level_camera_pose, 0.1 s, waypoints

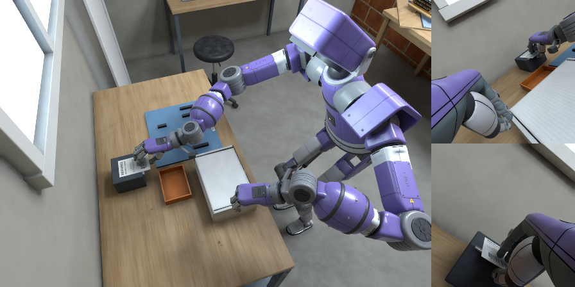R -293 861 588, -61 77 -19, -74 -64 -22, 18, tips 15 32 124, 21 64 125, 4 65 125, -12 63 122. L 59 792 390, -28 95 11, 96 28 0, 0, tips 14 -42 124, 21 -51 126, 4 -50 125, -13 -50 122. Base. Camera 938, -2 79 62, 100 2 0
R427715397439577481426436478018t500500500i500500500m500500500r500500500 L515698347472595511596528500000t500500500i500500500m500500500r500500500 B500500500

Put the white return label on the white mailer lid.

R427715397439577482426436478013t500504499i500498499m500499500r500499500 L515698347473595512596528500000t500498499i500502499 B500501500
